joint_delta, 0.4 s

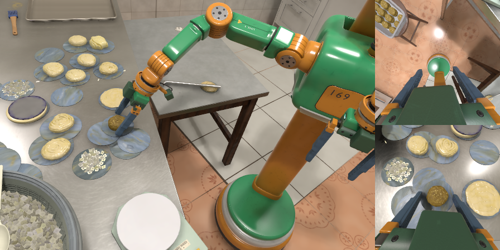R joints -18 101 -9 77 83 -41 51, 359 -561 803, 35 -38 -85, -79 -61 -5, 80. L joints 120 5 -91 80 -60 97 -104, 330 -11 962, 0 0 -100, 0 -100 0, 80. Torso joints 688. Camera 778 -191 1394, -64 -23 -73, -45 88 12

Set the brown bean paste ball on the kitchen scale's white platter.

R494495505497496503499500 L500500500499500500500500
